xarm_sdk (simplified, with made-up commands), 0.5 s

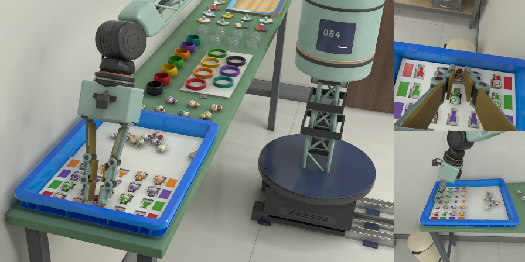R 1204 -424 56, 47 0 -88, 0 -100 0, 21. Camera 2162 66 847, -83 -23 -51, -28 96 3
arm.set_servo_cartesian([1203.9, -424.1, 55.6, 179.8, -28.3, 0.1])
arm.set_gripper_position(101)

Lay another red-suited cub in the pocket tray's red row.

arm.set_servo_cartesian([1203.6, -424.6, 42.3, 180.4, -28.6, -0.2])
arm.set_gripper_position(180)
